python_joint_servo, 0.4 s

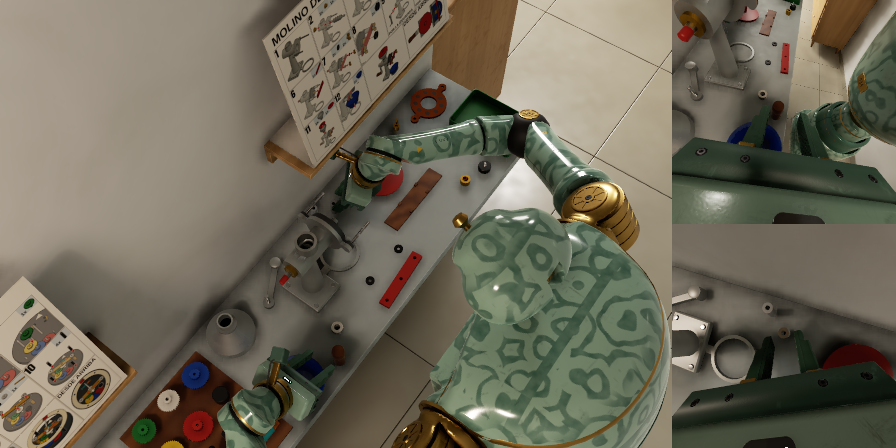R joints 65 38 -61 102 -153 88 0, 575 -147 854, 40 24 -89, 50 -87 -1, 29. L joints 41 76 -43 129 -81 63 -75, 366 182 934, -1 -79 -61, -100 1 0, 39. Torso joints 268. Base. Camera -12 465 2315, 34 -34 -88, -79 -61 -7
right.servo_j([1.128, 0.669, -1.073, 1.783, -2.675, 1.537, -0.004])
right.gripper.move(0.029)
left.servo_j([0.717, 1.328, -0.746, 2.249, -1.422, 1.099, -1.303])
left.gripper.move(0.039)
torso.move(0.268)
base.move(0.000, 0.000, 0.000)

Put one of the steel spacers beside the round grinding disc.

right.servo_j([1.097, 0.619, -1.083, 1.690, -2.687, 1.467, -0.014])
